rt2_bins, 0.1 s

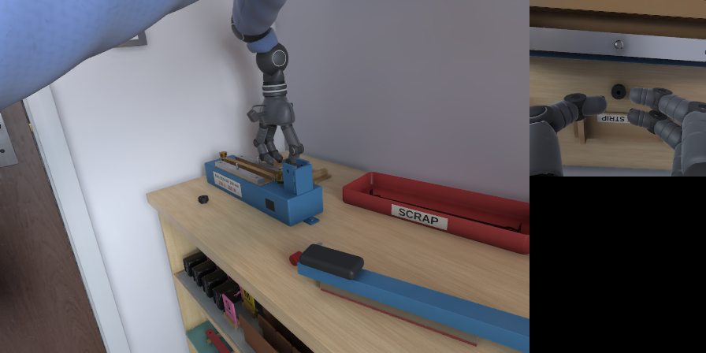R 817 97 47, -1 0 -100, 5 100 0, 26, tips 0 -25 159, 15 23 161, -15 24 160. Camera 263 -570 339, 56 75 -35, 77 -62 -10

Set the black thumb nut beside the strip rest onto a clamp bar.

0 127 128 126 128 128 128 212 128 128 128 128 128 128 128 128 128
